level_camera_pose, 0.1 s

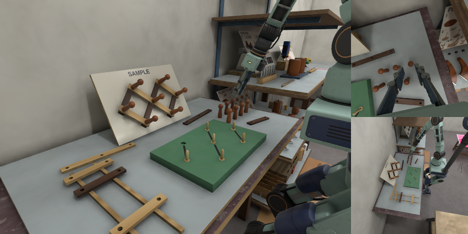R 300 232 949, -27 93 24, 65 -1 76, 37. Base. Camera 1073, 0 36 93, 100 0 0
R575558487473593524565499576037 B500500500

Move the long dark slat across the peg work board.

R573558489467592520552500586037
